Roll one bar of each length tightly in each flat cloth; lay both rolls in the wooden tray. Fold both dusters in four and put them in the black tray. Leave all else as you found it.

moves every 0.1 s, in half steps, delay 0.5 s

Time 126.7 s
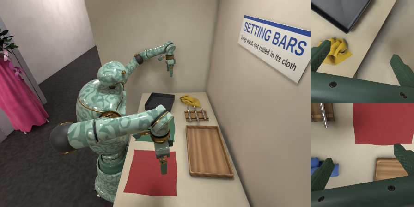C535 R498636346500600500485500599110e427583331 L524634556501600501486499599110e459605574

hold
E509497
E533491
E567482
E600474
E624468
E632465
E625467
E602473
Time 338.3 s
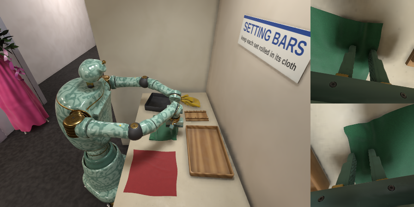C535 R521693437500600500400500506024e466638391 L526693471499600500600501494024e473633519

L496504502
R496506500500500500494 L494506501500500502497
hold
R494504499500500502497 L496504500500500502497
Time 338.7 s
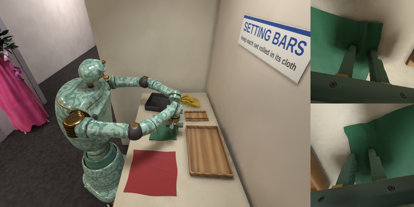C535 R521693437500600500400500506024e466638391 L526693471500600500600500494024e473633519

L494504501
R496506500500500502497 L494504501500500502496
R494506499 L494504501
R494504499500500500497 L494504499500500500497
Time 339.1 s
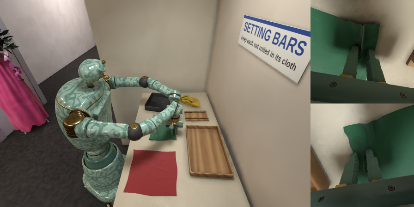C535 R521693437501600500400501506016e466638390 L526693471500600500600500494016e473633520

R494504501
R496506502500500500497 L496504502500498500505
R496506500 L494504501
R496504500 L496504502500500502497
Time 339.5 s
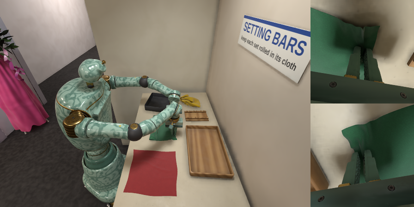C535 R521693437500600500400500506010e466638390 L525693471500600500600500494008e473633520

L498506500500500502497
hold
R498506500500500502504 L498504500
hold
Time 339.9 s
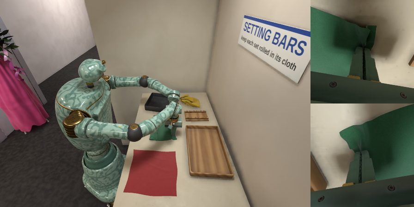C535 R520693438501600500400501506002e465638389 L524693471500600500600500495003e473633521

L498504500500500500504
hold
R498504500
L498506500500500502500
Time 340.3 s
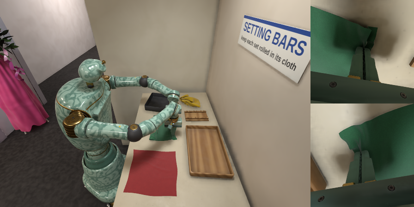C535 R519693438501600500400501506002e465638388 L524693471500600500600500495002e473633522

hold
hold
R492492499 L494494501
R486480501500498502500 L488484501
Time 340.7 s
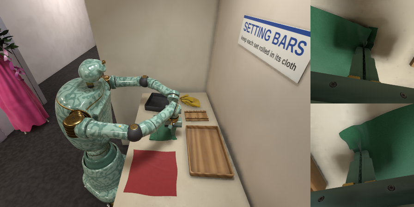C535 R519693438500600500400501506002e465638389 L524693471501600500600499495002e473633522

R484472503 L484474501
R482470504500498500500 L480472500
R478474502500500498500 L478474500500500498500
R478478500500500496500 L478476502500500496500
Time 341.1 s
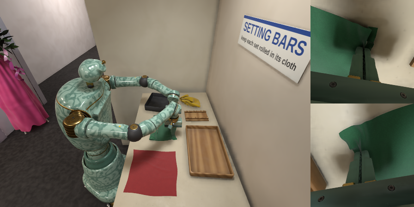C535 R519693438500600500400500506002e465638389 L524693471500600500600500495002e473633522

R476478502501500494500 L478476502501502494500
R476476502501500494500 L476478502501500494500
R476478502498500496500 L476478502498500496500
R476480502498500496500 L476478502498500496500
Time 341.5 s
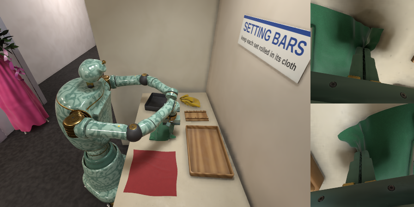C535 R516688438500600500400500505002e465635386 L521688471500600500600500495002e472630525

R474480504500500496500 L474480502500500496500
R474482502500500496500 L472484501501500494500
R472484501499500494500 L472486501499500492500
R472488501499500492500 L472486503499500492500
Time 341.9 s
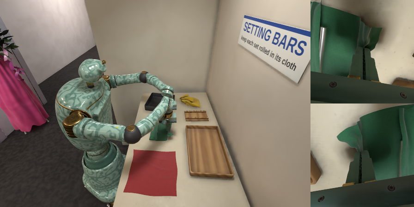C535 R510683438505600500400505505002e464632380 L515683471505600500600495494002e472627531

R470490501499500490500 L472490503501500492500
R470492501499500490500 L470492501501500490500
R470492503499500490500 L470494501499500490500
R470494503499500492500 L470492503499500490500
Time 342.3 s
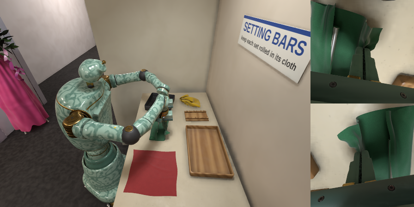C535 R506680438509600500401509506002e463629377 L510680472509600500599491494002e471625535

R470494501499500492500 L470494501499500492500
R470496501499500492500 L470494501501500492500
R470496503501498490500 L470498501501500492500
R470498503501500490500 L470498503499500490500
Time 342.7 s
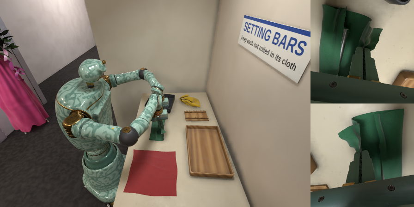C535 R499678439517598499402517505002e462627372 L504678472517599499598483495002e469624541

R470502501499500490500 L470502503499500490500
R470504501499500492500 L470504501501500492500
R472508501499500492500 L470508501501500492500
R472508501499500492500 L472508501499500492500
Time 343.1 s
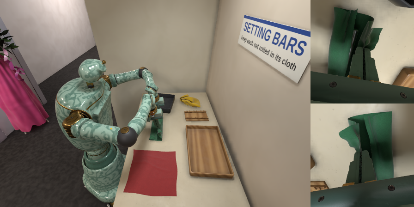C535 R493677439523597499403523505002e461625370 L498677472523597499597477495002e469624543

R470510503499500492500 L472510503499500492500
R472510503499500492500 L472510503501500492500
R472514501499500492500 L472514501501500492500
R474516502499500494500 L474516500499500492500
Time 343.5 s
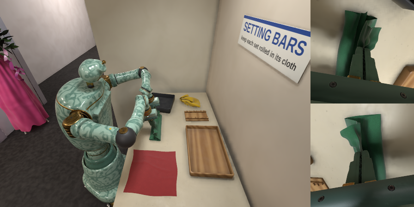C535 R487678439531595499405531505002e460624368 L491678473530595498595470495002e468624545

R476518502499500494500 L474518502499500494500
R476518502501500494500 L476518502501500494500
R476520502501500494500 L478520502501500494500
R478522502 L478522502501500494500
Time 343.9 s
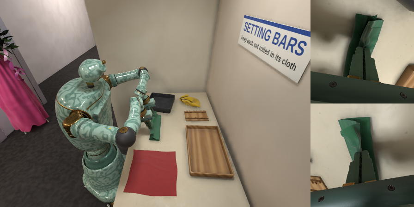C535 R482680440536593498407536505002e460624368 L486680473535594498593465495002e468625546

R480524502498500498500 L480524502
R482524500 L482524500
R488516501 L488514501
L494504499
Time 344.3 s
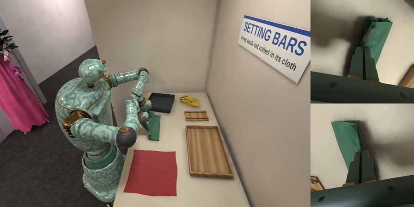C535 R476684440540592498409540505002e460625369 L481684473540592498591460495002e468627546

hold
hold
R496500500 L496500500
R492500499 L490500501
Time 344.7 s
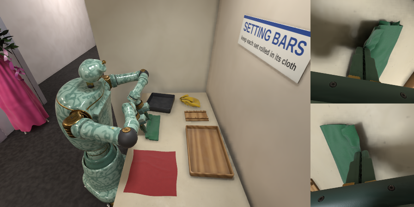C535 R473689440542591497409542505002e461627370 L477689474542591498591458495002e468629545

R490500501 L488500501
R490500501 L488500501
R490500501 L490502501
R490500499 L490502501
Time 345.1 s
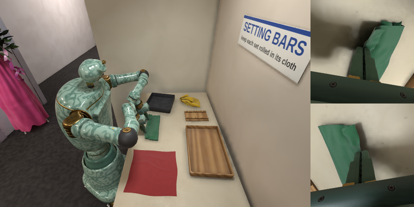C535 R472689440541591497409541505002e461628371 L477689474542591498591458495002e468630545

R492500499 L488500501
R492500499 L488500501
R490502501 L490500501
R490502501 L490500501
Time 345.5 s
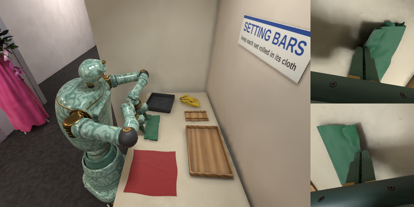C535 R471689440541591498409542505002e461627371 L475689474542591498591458495002e468630545

R490500501e502508500 L488500501
R492500501e502506500 L488500501
R494500499
L498500500
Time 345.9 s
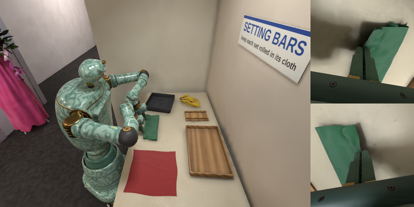C535 R469690440541591498409542505002e461627372 L473690474542591498591458495002e469630544

hold
hold
hold
hold
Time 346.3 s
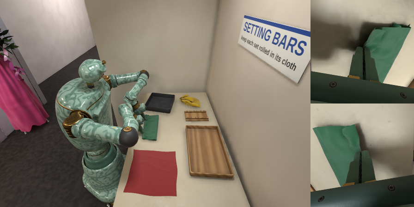C535 R467690440541591498409542505002e462628372 L471690474542591498591458495002e469630544

hold
hold
hold
hold
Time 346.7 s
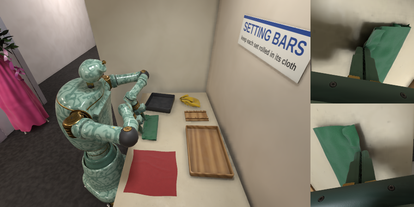C535 R467690440541591498409541505002e462628372 L471690474542591498591458495002e469630544

hold
hold
hold
hold
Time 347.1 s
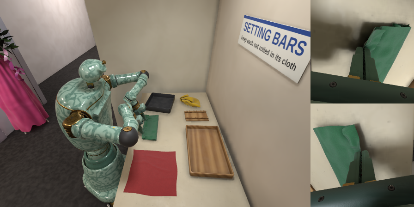C535 R467690440541591498409541505002e462628372 L471690474542591498591458495002e469631544

hold
hold
hold
hold
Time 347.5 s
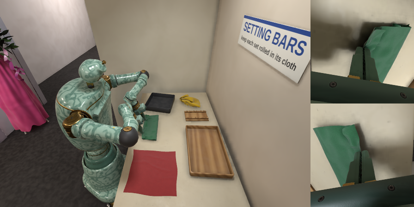C535 R467690440541591498409541505002e462628372 L471690474542591498591458495002e469630544

hold
hold
hold
hold
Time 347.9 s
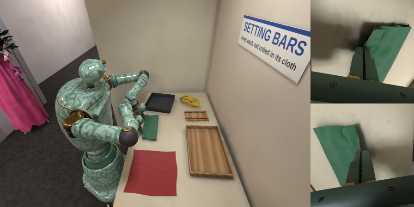C535 R467690440541591498409541505002e462628372 L471690474542591498591458495002e469630544

hold
hold
hold
hold
